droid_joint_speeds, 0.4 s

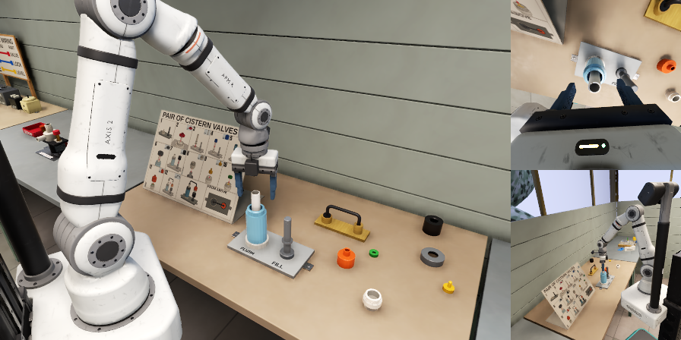R joints -15 13 125 1 41 146, 452 109 180, 1 1 -100, 76 -66 0, 78. Torso joints 541. Base. Camera 97 -591 679, 40 78 -48, 88 -46 -3

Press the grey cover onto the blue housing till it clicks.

[0.44, 0.01, -0.16, 0.23, -0.01, -0.38, 0.29, 0.000, 0.000, 0.000, 0.000]
